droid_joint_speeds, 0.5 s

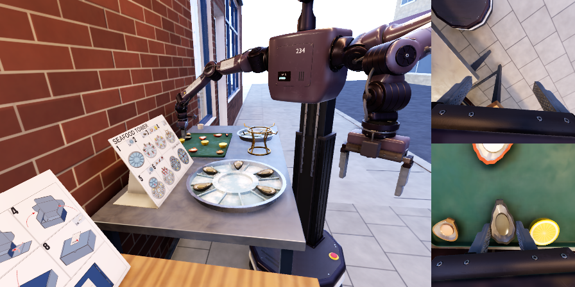R joints 59 80 -123 39 -35 40 116, 217 -770 27, 0 0 -100, 69 72 0, 44. L joints -28 111 12 117 -66 8 126, 380 388 197, 0 0 -100, 0 100 0, 110. Torso joints 786. Base. Camera 974 535 482, -59 -74 -33, -77 63 -5

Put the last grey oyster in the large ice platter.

[0.20, 0.11, 0.01, 0.09, -0.22, -0.09, -0.19, 0.66, 0.00, 0.00, 0.00, 0.00, 0.00, 0.00, 0.00, 0.00, 0.000, 0.000, 0.000, 0.000]
